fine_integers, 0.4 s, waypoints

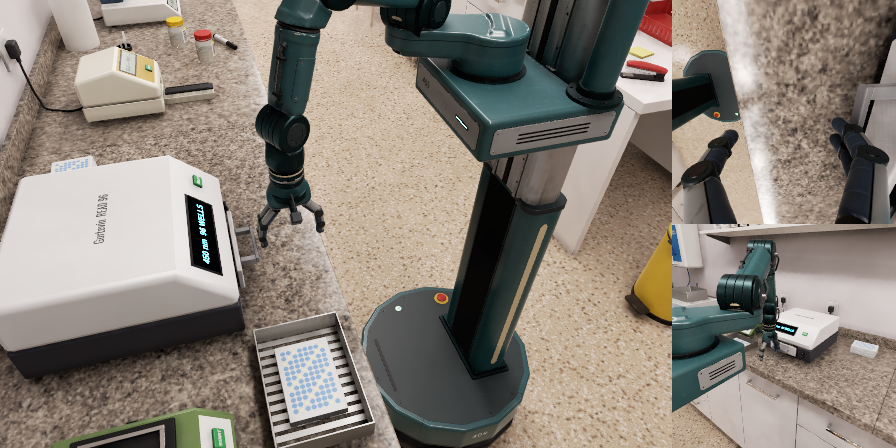R 465 99 58, 0 0 -100, 100 1 0, 93, tips 0 -54 122, 10 54 123, -10 54 123. Camera 570 780 702, -20 -71 -67, -96 27 0
46540,9885,5789,-22092,-22296,9,9346,0,-5414,12181,967,5358,12299,-967,5385,12325

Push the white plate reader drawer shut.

42183,9838,10065,-22102,-22293,11,9342,0,-5413,12184,967,5368,12290,-967,5412,12309
